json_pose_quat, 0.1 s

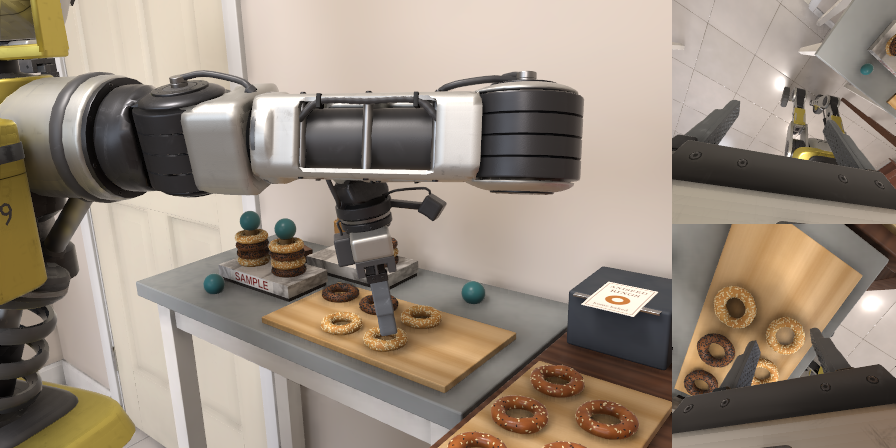R 271 -328 893, 6 -13 -99, -92 -40 0, 66. L 300 269 1140, 0 0 -100, 0 -100 0, 110. Base. Camera -439 -580 1233, 88 39 -28, 39 -92 -6
{"right": {"position": [0.271, -0.328, 0.893], "rotation": [0.039, 0.833, -0.548, 0.060], "gripper": 0.066}, "left": {"position": [0.300, 0.269, 1.140], "rotation": [0.000, 1.000, 0.000, 0.000], "gripper": 0.110}, "base": [0.000, 0.000, 0.000]}

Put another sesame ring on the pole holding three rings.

{"right": {"position": [0.271, -0.328, 0.891], "rotation": [0.040, 0.834, -0.548, 0.060]}}
